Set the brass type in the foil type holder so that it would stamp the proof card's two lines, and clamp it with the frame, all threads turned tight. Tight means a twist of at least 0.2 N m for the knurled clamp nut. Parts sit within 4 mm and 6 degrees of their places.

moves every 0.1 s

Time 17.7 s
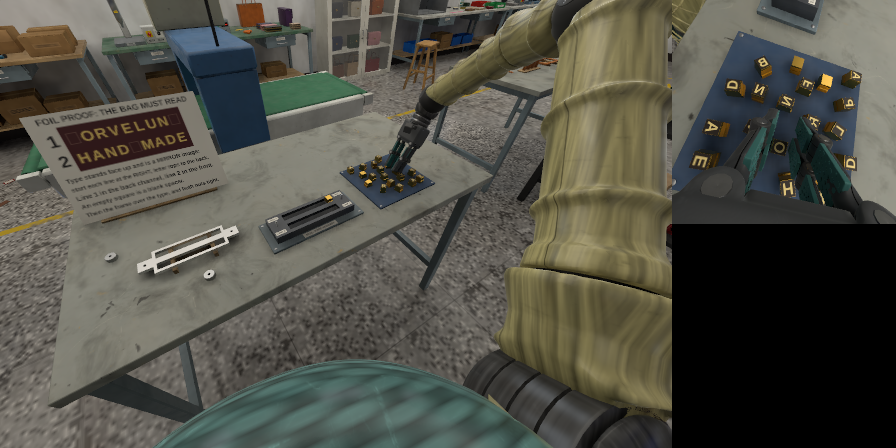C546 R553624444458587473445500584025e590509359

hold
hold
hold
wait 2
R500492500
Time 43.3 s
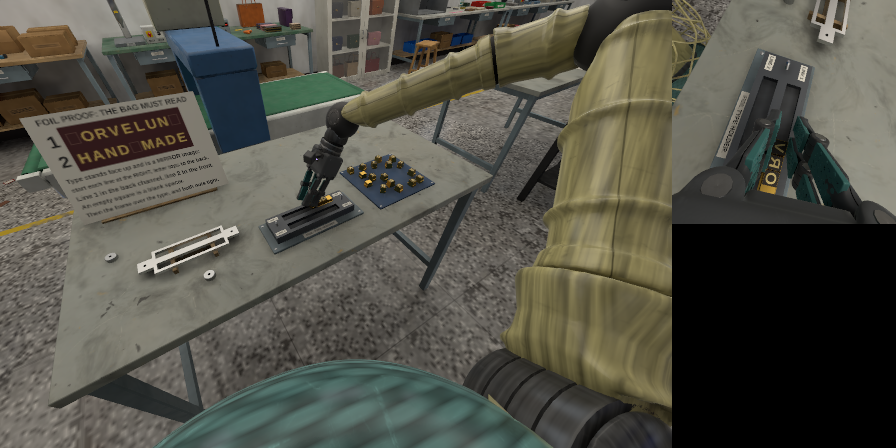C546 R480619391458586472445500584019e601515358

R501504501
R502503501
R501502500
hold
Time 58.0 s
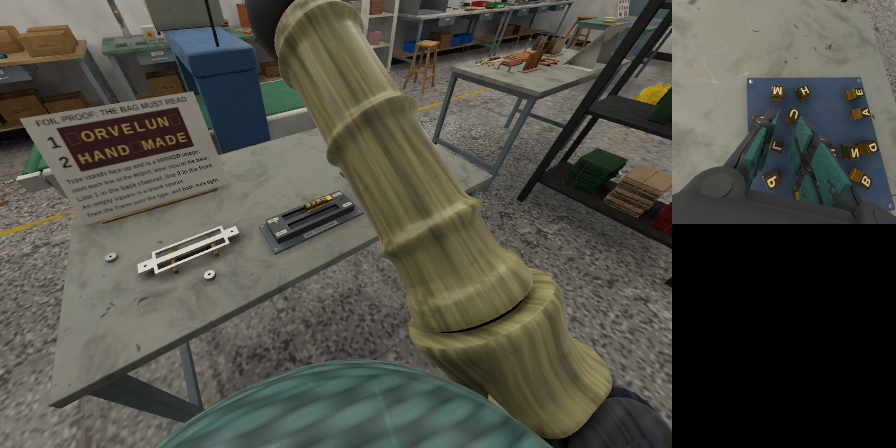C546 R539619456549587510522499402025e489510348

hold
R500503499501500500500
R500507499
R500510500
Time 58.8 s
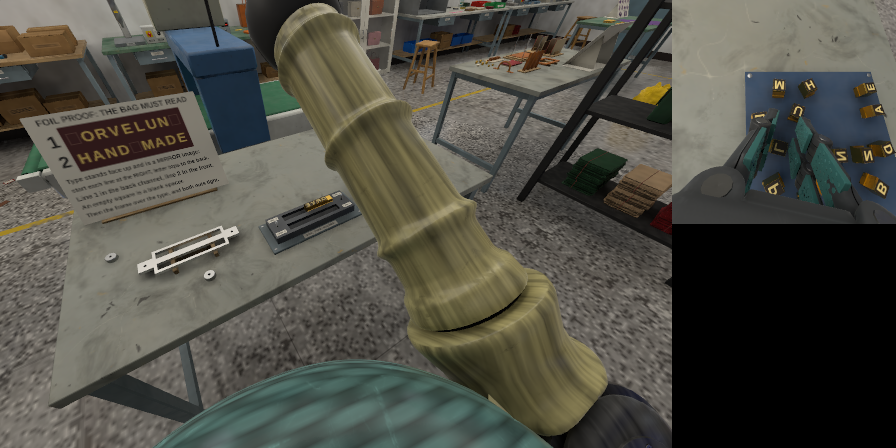C546 R539625456549587511522500402025e488513349

hold
R499499499500500500475
hold
hold
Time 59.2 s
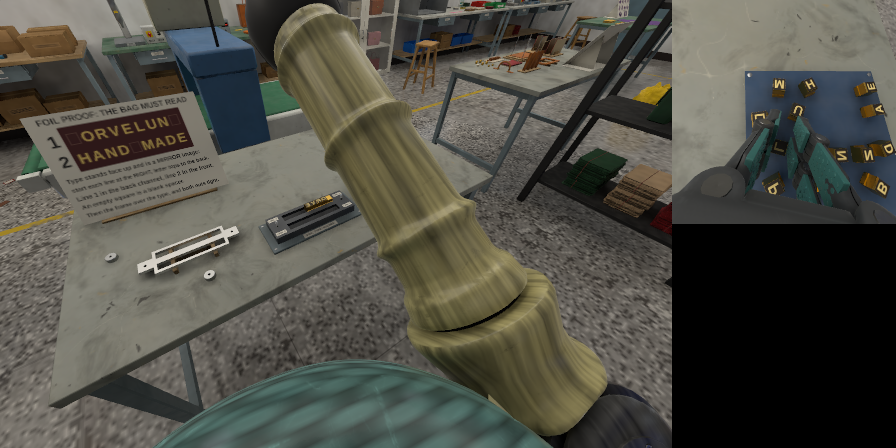C546 R539625456549587511522500402019e488513349

R500500500
hold
hold
R500492500
R500483499
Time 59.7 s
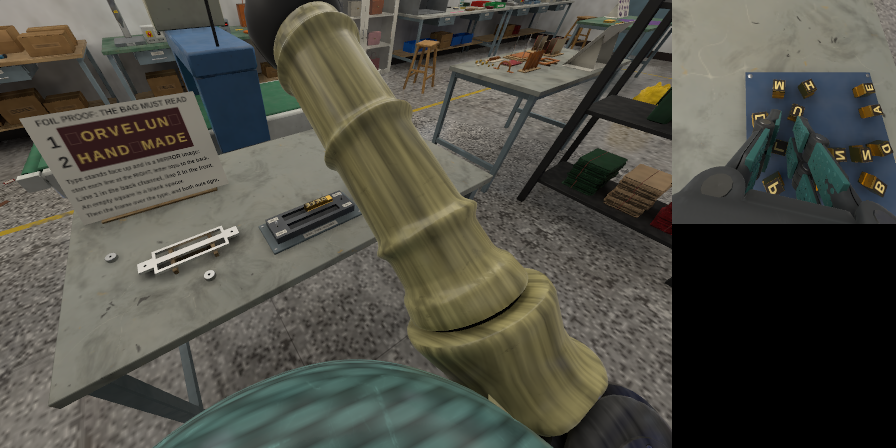C546 R539623456549586511522500402019e488512348

R499476498500498500500
R496474496500494500500
R490476492500486500500
R485479487500478500500
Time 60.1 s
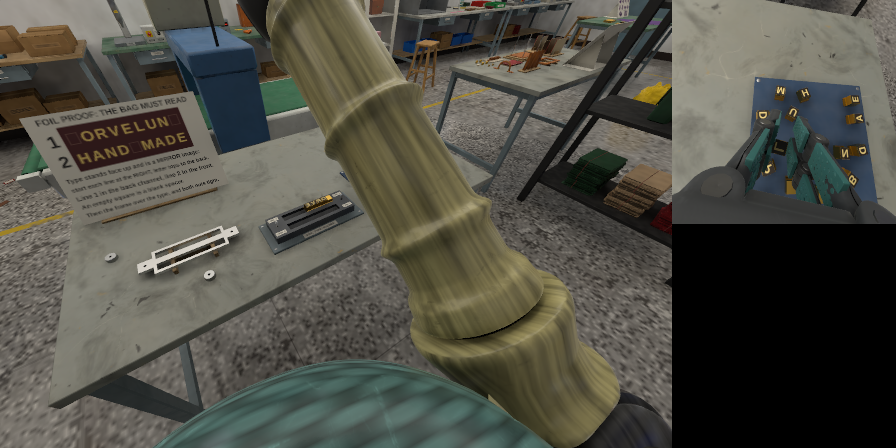C546 R536613453547586518537500407019e488504342

R480486482500471500500
R477494480500466501500
R474499478499462501500
R472500475499459500500
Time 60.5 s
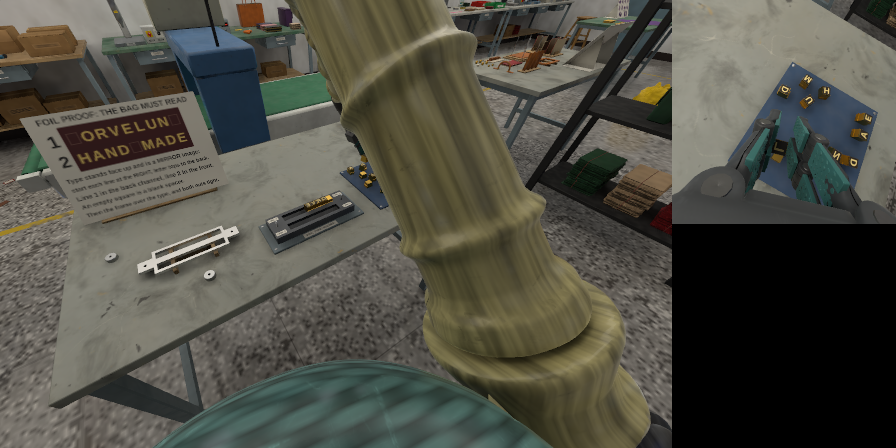C546 R526610445531587539579500438019e494487330

R469499472500456500500
R467499470500453501500
R468499470499454501500
R470500472499456501500
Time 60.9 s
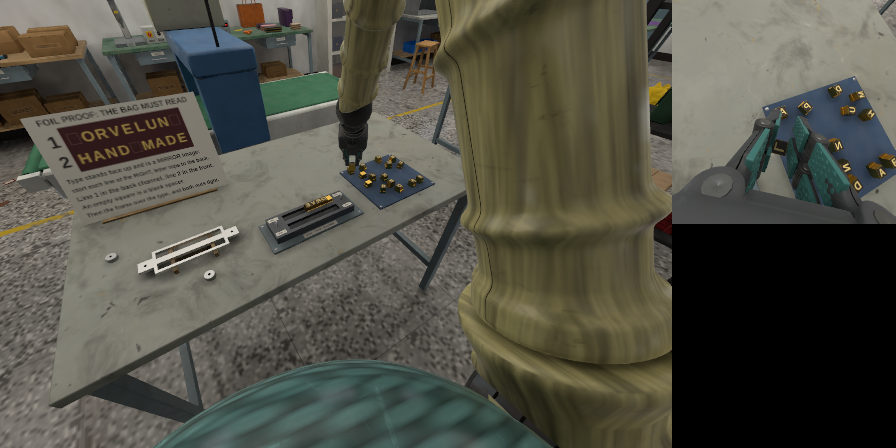C546 R512610432500586550600499501019e518471324

R470500472499458501500
R471500472499459501500e594498512
R472500472499459501500e592508515
R473500471499458501500e590518519
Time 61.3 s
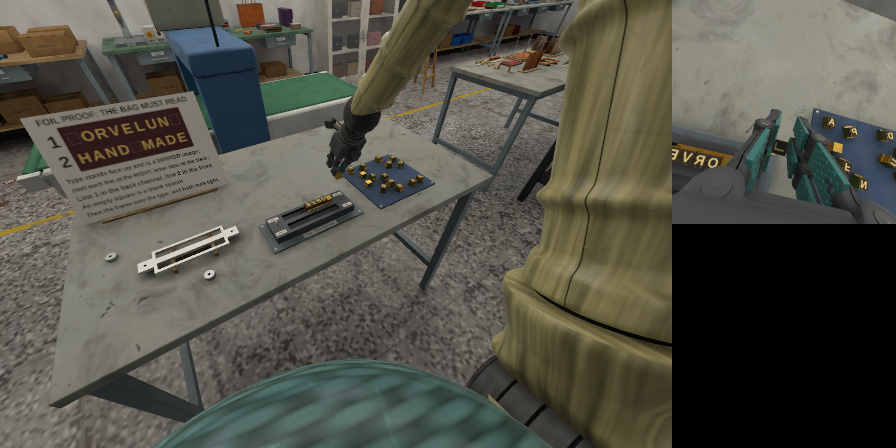C546 R499610419471587541581499559019e554468328

R473500470499458501500e583526521
R472500469499457501500e574533523
R472501468498457501500e567542527
R473501468498457501500
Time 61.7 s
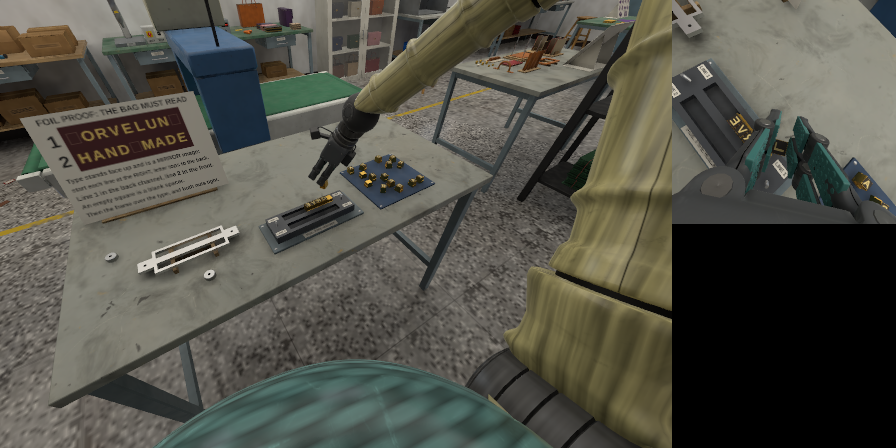C546 R487610405453587515530500596019e583480337

R475501468499457500500
R477501470499459500500
R479502472499462500500
R482504475499466501500
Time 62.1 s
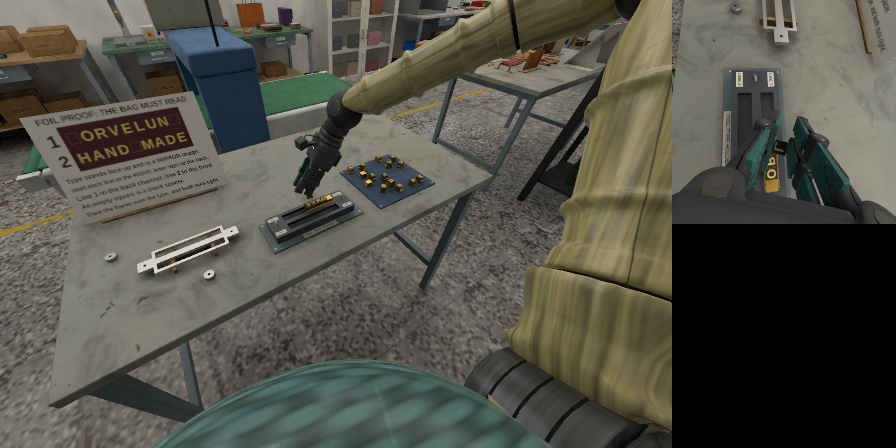C546 R477610392453587486471499596019e596498349

R485507478498471500500
R489508484498479500500
R493507490499488500500
R497504496500494500500
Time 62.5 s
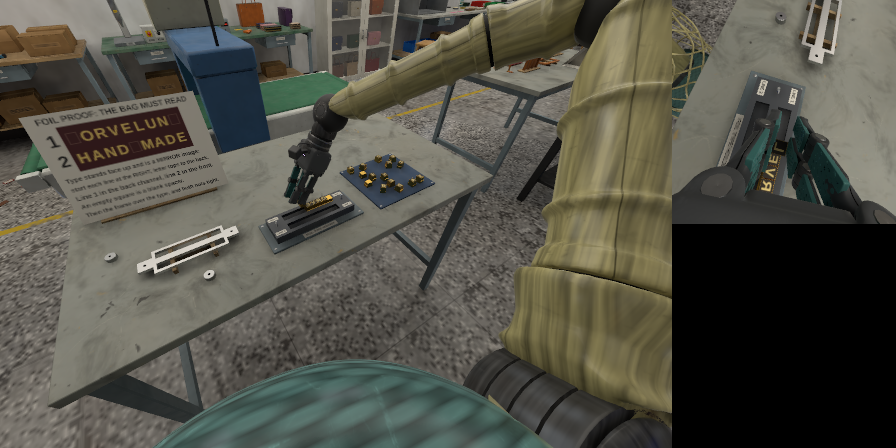C546 R473613386458587473446500584019e594507356

hold
R500501500
hold
hold
R499501499
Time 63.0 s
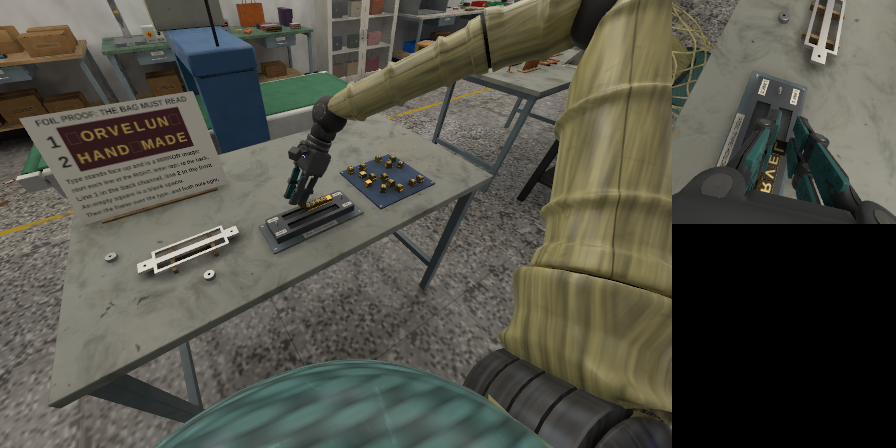C546 R473613386458587473445500584019e594508357

R499503499
R500505499
R500505499
R500505500
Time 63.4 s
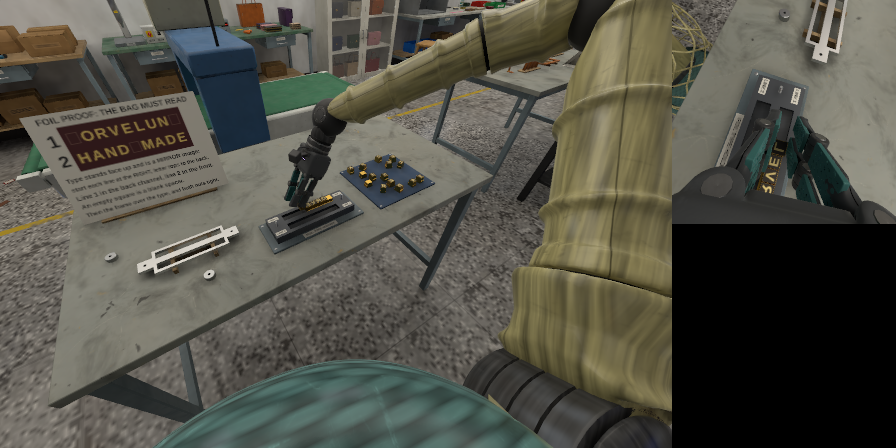C546 R473615386458587473445500584019e593508357

R500505500
R500506500
R500506500
R500505500
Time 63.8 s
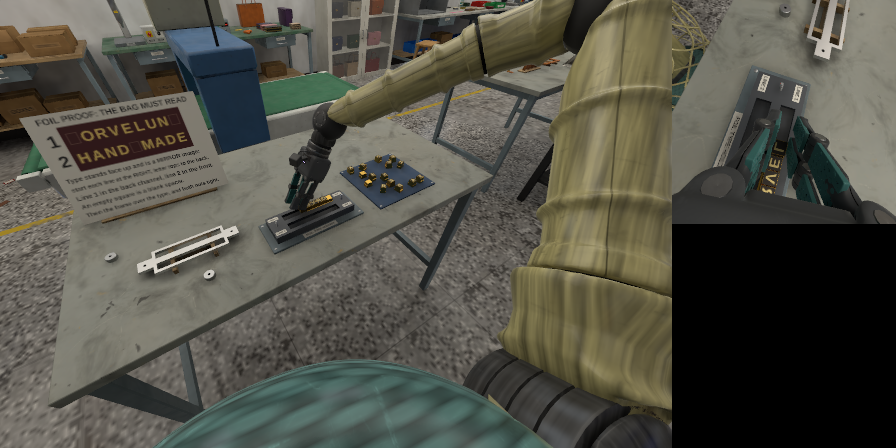C546 R473618386458587472445500584019e593509358

R500505500
R500505499
R501504500
R502503501
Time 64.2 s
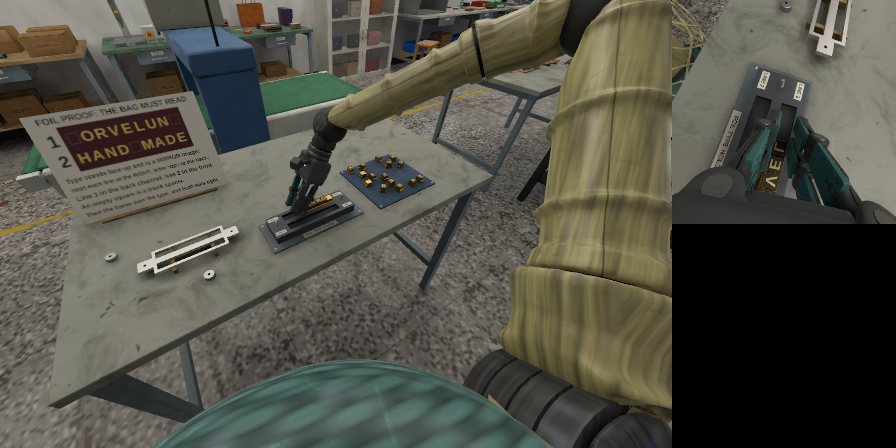C546 R473620386458587473445500584019e593510359

hold
hold
R500501500
hold
hold
R500500500
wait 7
R500500500500500500510
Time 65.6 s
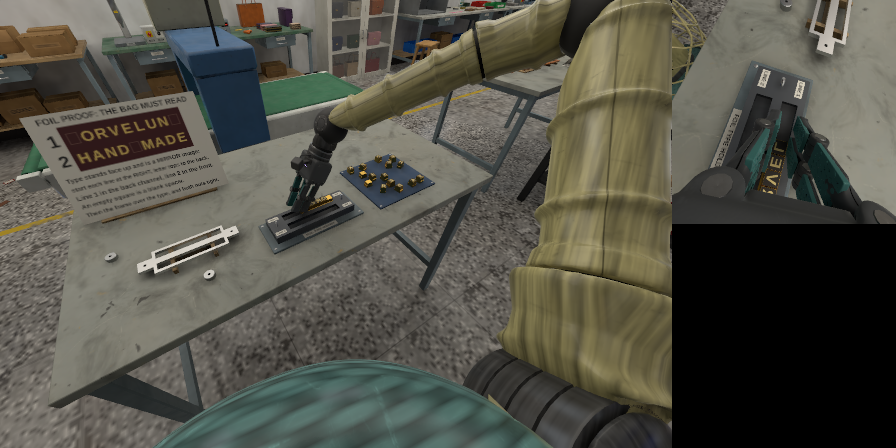C546 R473620386458587472445500584019e593511359

R500500500500500500506
hold
hold
hold
hold
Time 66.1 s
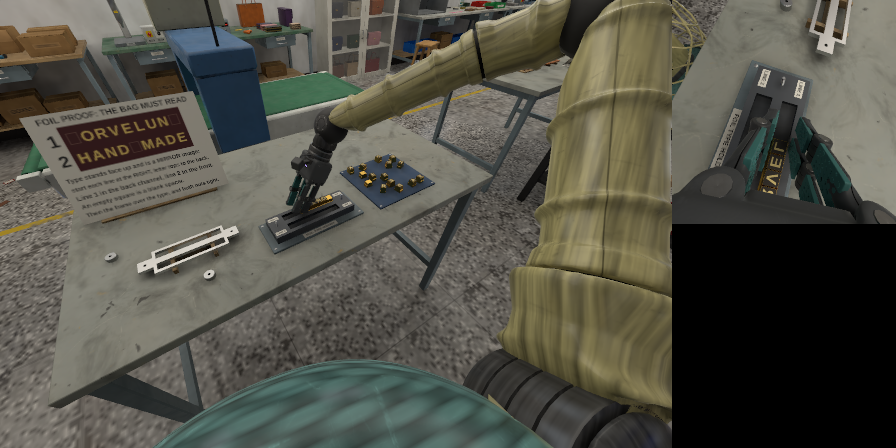C546 R473620386458587472445500584025e593511359

R499496499
R500493500
R503490502500499499500
R508488507500496499500
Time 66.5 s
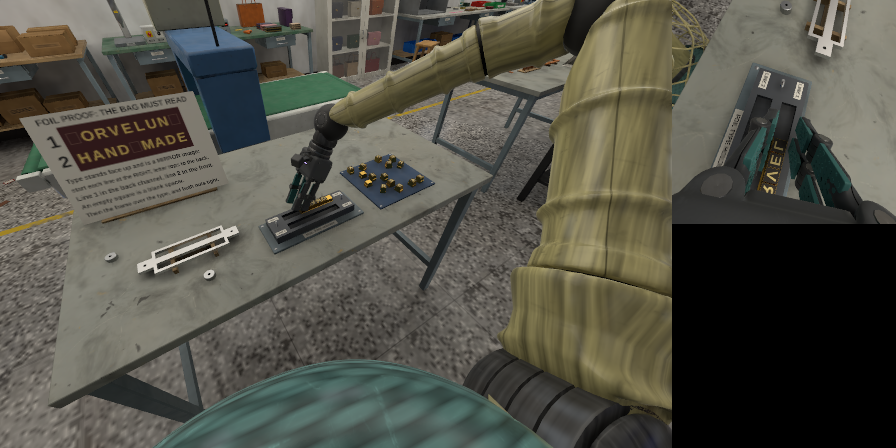C546 R474618387459587472445500583025e593509358

R519488516500491500500
R530490525500487500500
R540494534500483500500
R546498540500480500500
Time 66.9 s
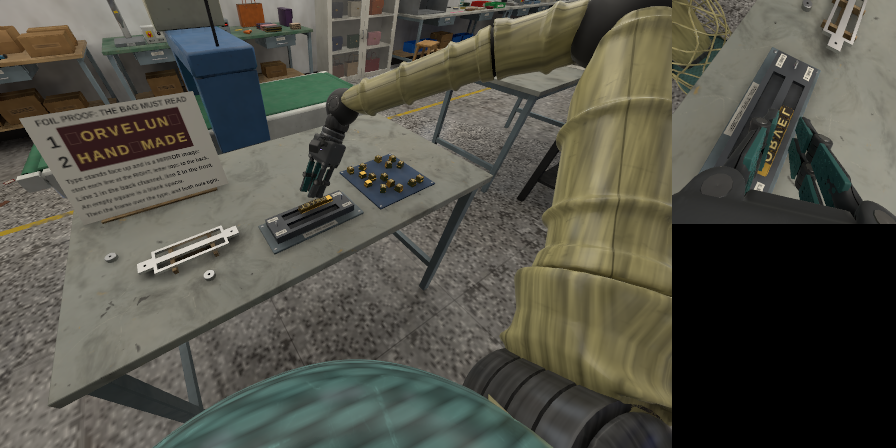C546 R486613397464587466431500572025e600515358

R552500544500478499500
R557501547500476499500
R559501549500474499500
R559500551500474499500e493521513
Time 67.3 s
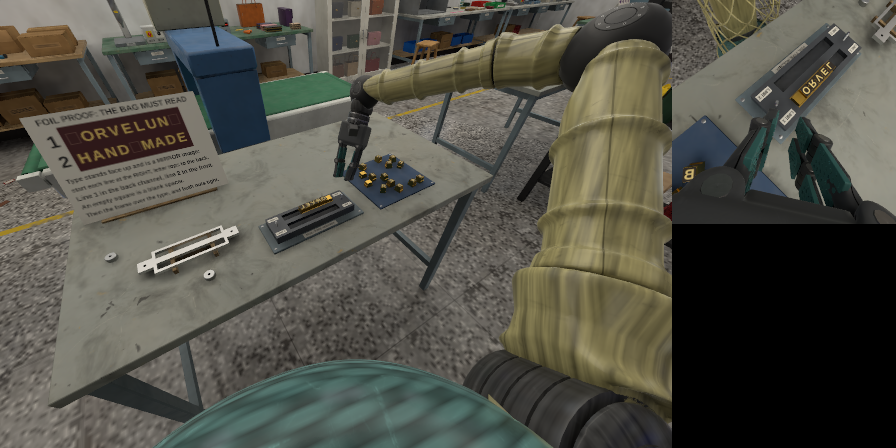C546 R510613417478587455410500544025e603524362

R558500551500474499500e489520514
R557501549500475499500
R553502545500477499500
R549504541500479499500
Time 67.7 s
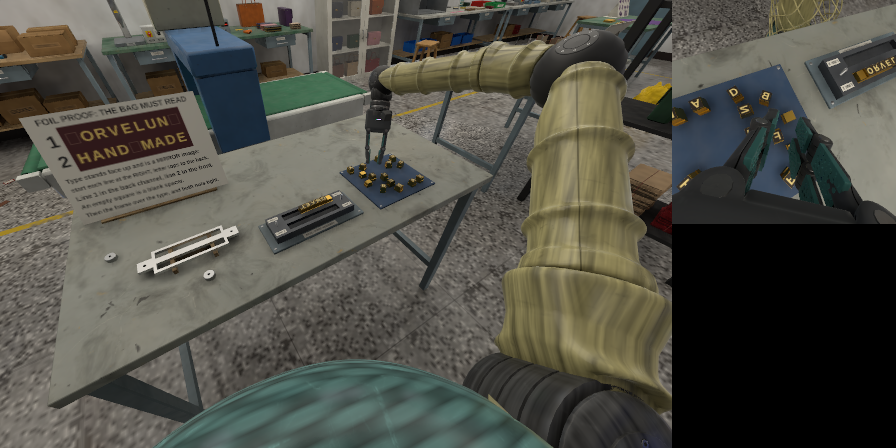C546 R535614438494586450400499509025e598532368

R542507536500481499500
R534509530501484498500
R521510519501490498500
R509508509501495499500
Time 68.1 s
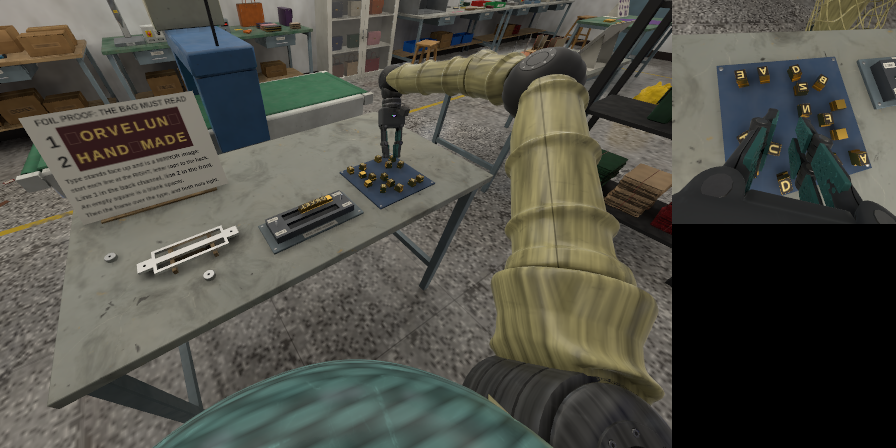C546 R549617451506586450401499487025e591538372

R502505502
R500502500
hold
hold
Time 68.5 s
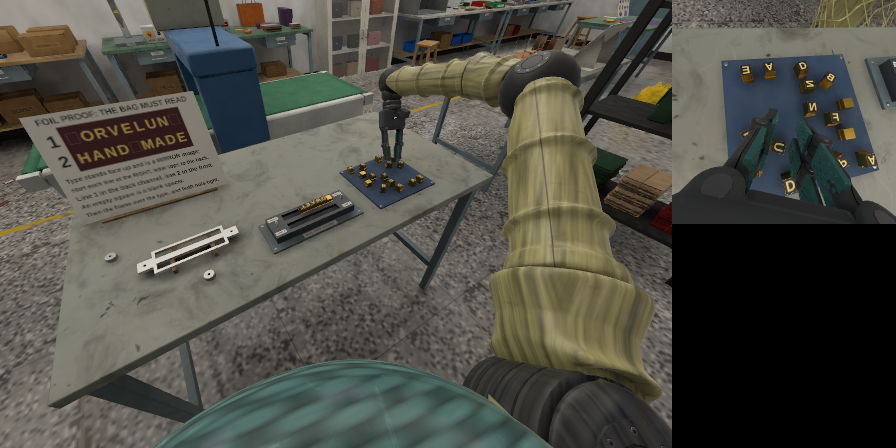C546 R550619452507587451401500486025e591539373

R499502500500499500500
R498506500
R498509500
R499510500
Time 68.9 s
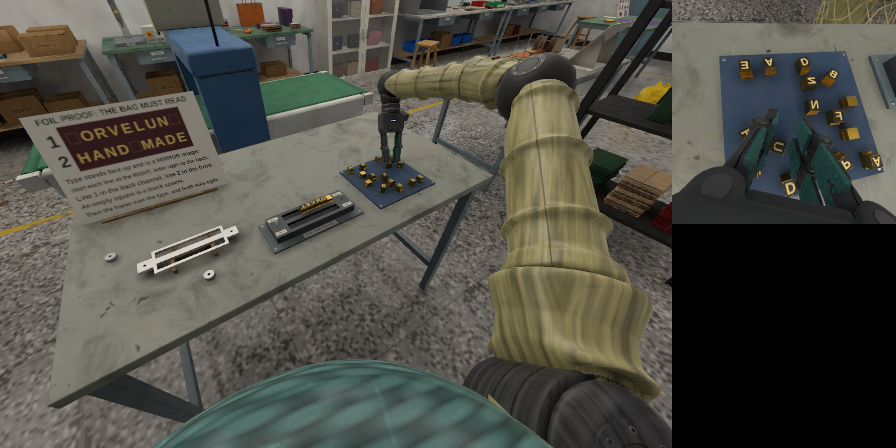C546 R550622452507587450401500485025e590540373

R500508500e501507502
R500505500
hold
R499500499
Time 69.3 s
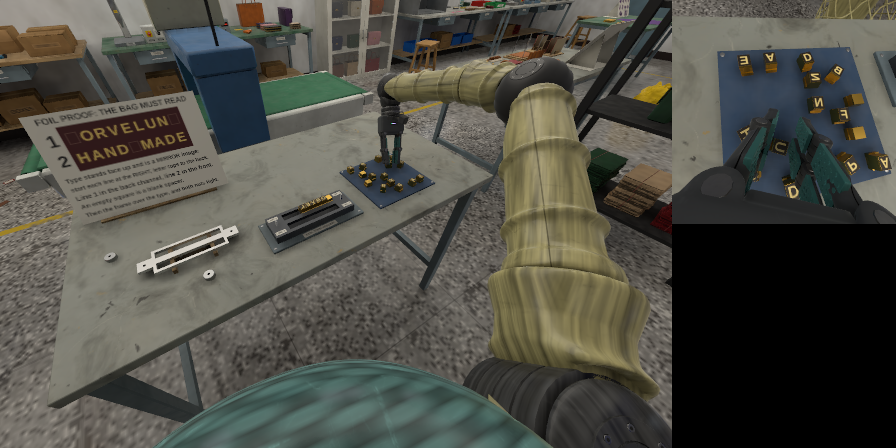C546 R550624452507587450401500485025e590542374

R499500499500500500475
hold
hold
hold
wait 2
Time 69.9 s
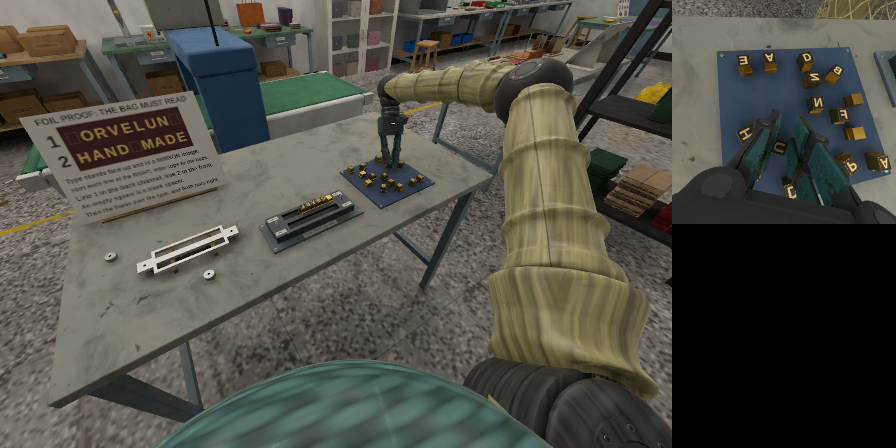C546 R550624452507587450401500485019e590542374

R499492500
R499483499
R496476497500501500500
R492474493500503500500
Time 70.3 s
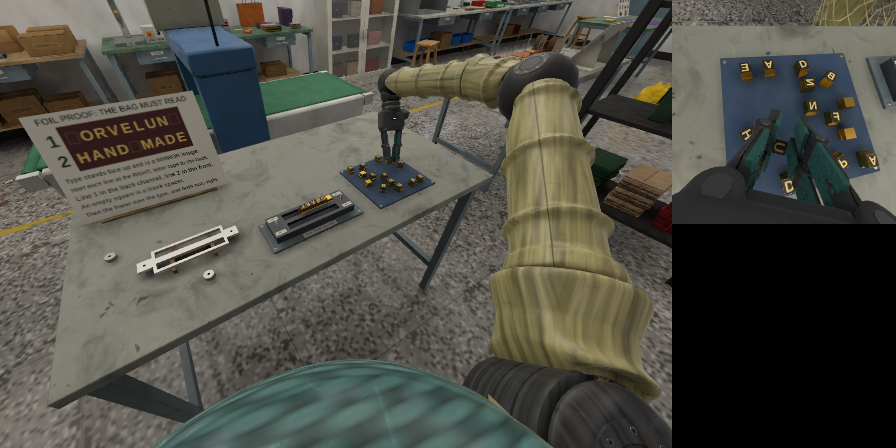C546 R549618452507587450401500485019e591539373

R482476485500507500500
R472480476500511500500
R463487468499514500500e515486489
R457494463499517500500
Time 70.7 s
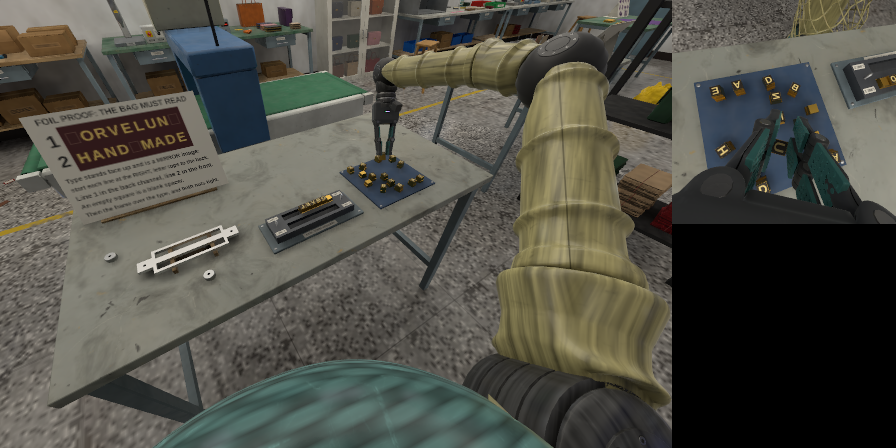C546 R539610443500587450400500500019e595532369

R452499459499519500500
R448499456500521501500
R445498454500523501500
R443498453500523501500e511487489
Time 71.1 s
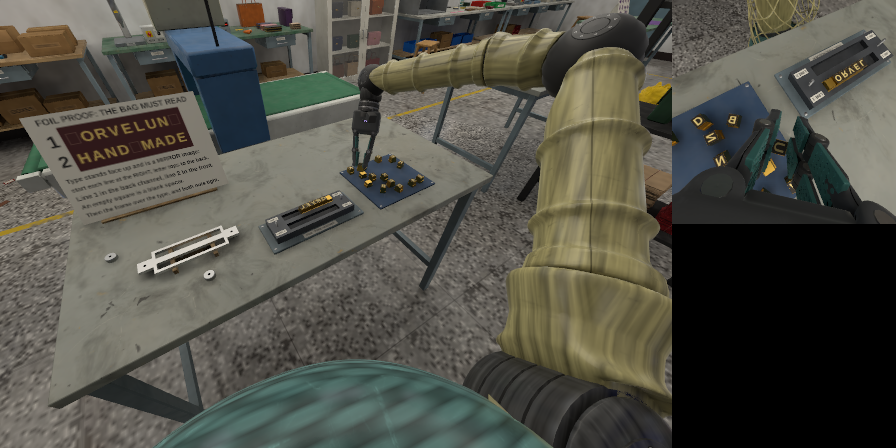C546 R517610424486587452405501530019e600525364

R443499452500523501500
R443500453500523501500
R445499454500523501500
R447499455499522501500
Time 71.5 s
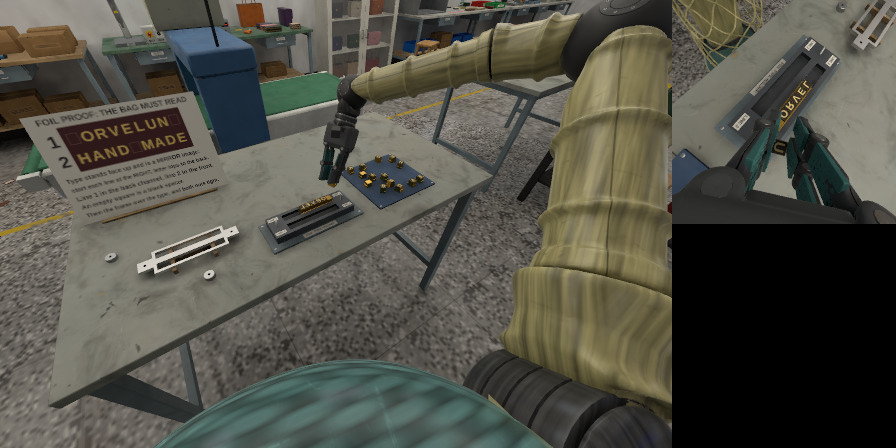C546 R493610404471587460420501560019e600518360

R452500459500520501500
R456501464500518501500
R462503468500515501500
R469505474500512501500
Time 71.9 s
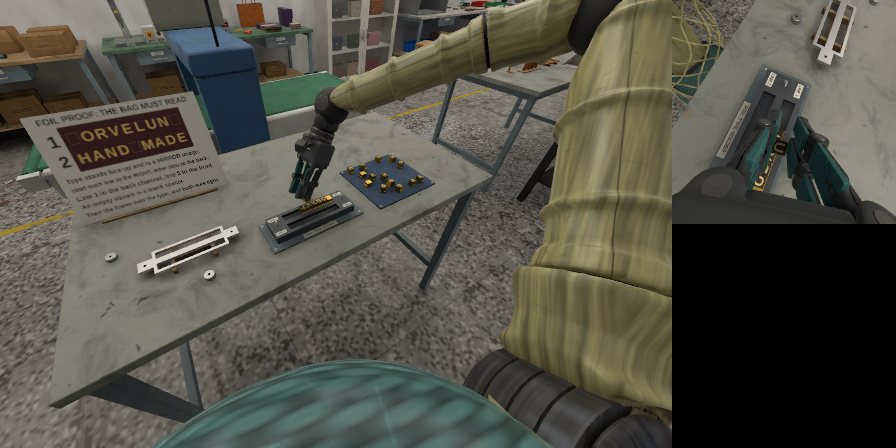C546 R474611388461587469438501579019e594509357

R480506484500508501500
R490505493500504500500
R497503497500502500500
hold
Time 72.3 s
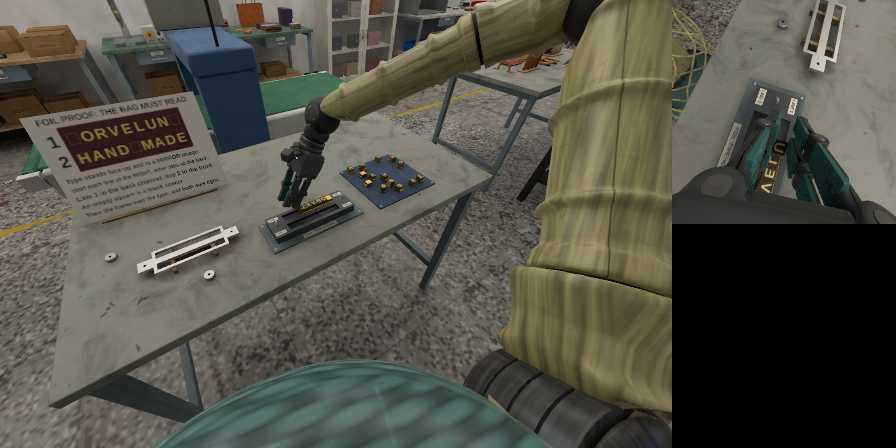C546 R469613383459587472445501583019e590506357

hold
hold
hold
R499502501
R499505501
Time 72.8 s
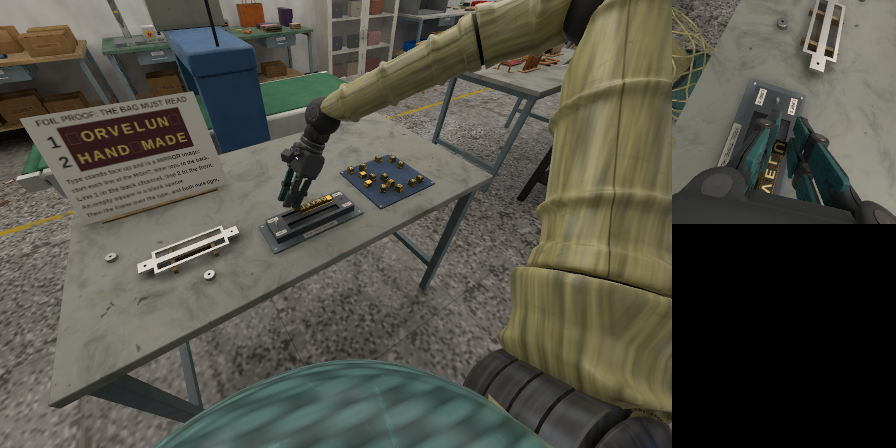C546 R469614383459587472445500584019e590506357

R500506500
R500505500
R500505500
R500505500
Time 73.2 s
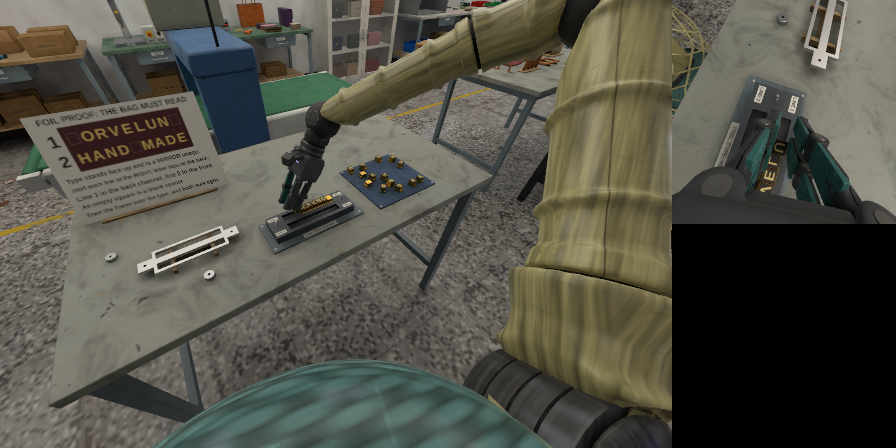C546 R469616384458587472445500584019e589507358

R500506499
R500506499
R500505500
R500505500
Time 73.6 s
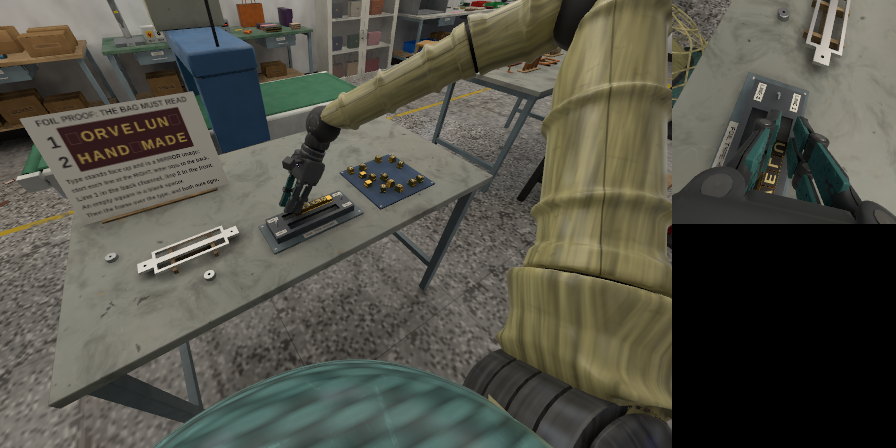C546 R469619384459587472445501584019e589508359

R500505501
R501504501
R501502501
R501501501
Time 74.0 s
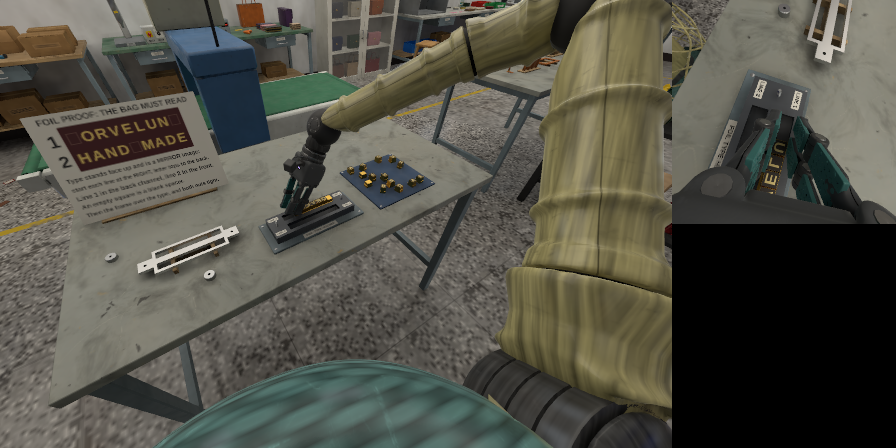C546 R469620384458587472445501584019e589509360

hold
hold
R500500500
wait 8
R500500500500500500510
R500500500500500500506
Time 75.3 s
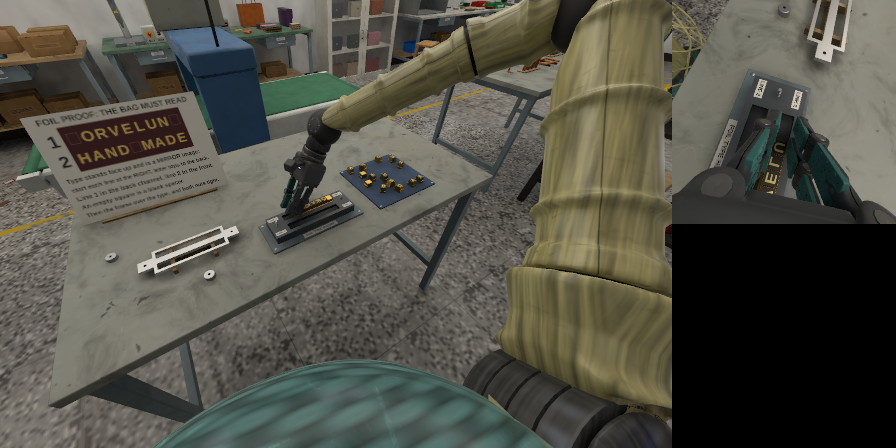C546 R470620384458587472445501584021e589509359

hold
hold
hold
hold
R499496500
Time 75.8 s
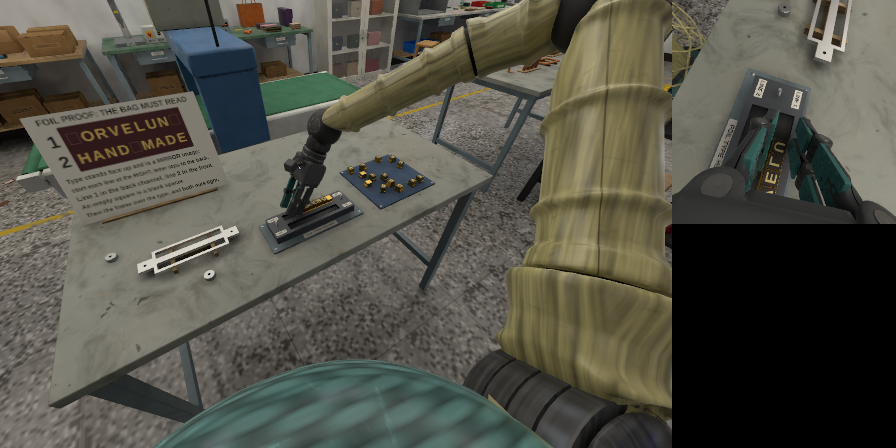C546 R470620384458587472445501584025e589509359

R500493500
R503489502
R509488506
R522488515
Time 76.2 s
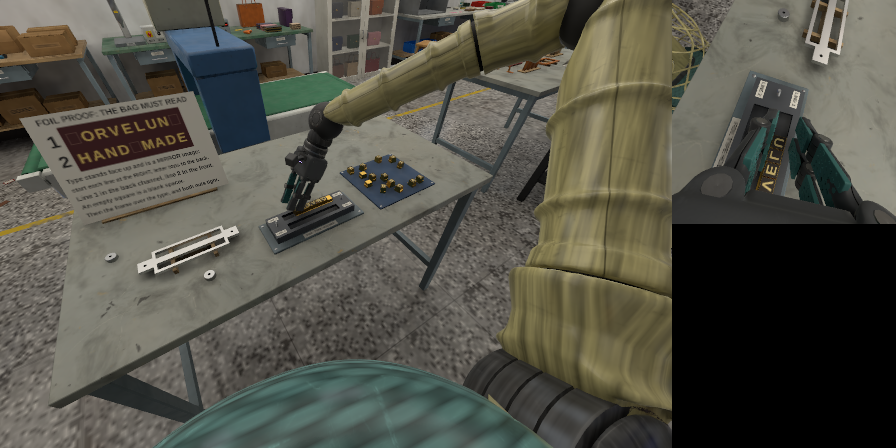C546 R471616385458587472445500584025e592508358

R535491524500501500500
R546494532
R552497537500501500500
R558500541500502500500
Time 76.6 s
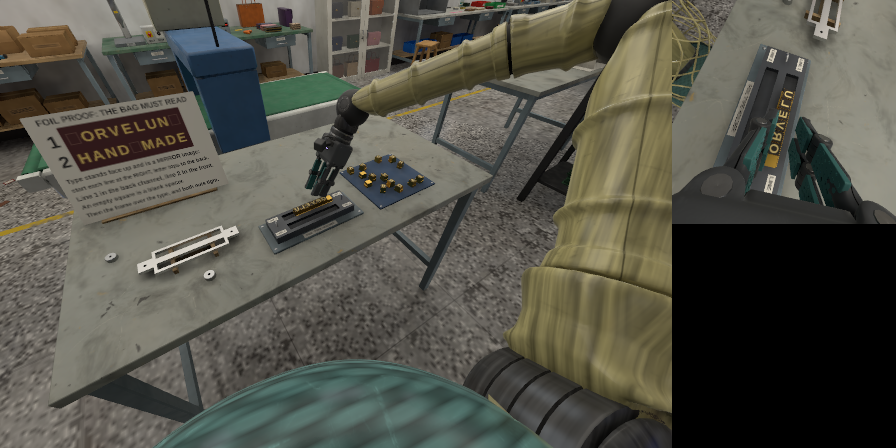C546 R490613398458586473446500584025e606512354

R561501543500502499500
R563501544500502499500
R562500543500502499500e527520493
R559502541
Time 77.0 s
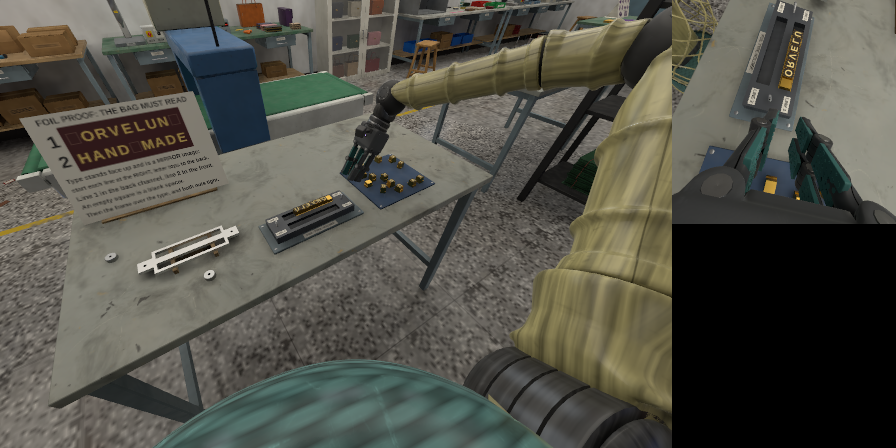C546 R517613417457586474449500586025e619521350

R555504539501502499500
R547507533
R538509526
R523510517
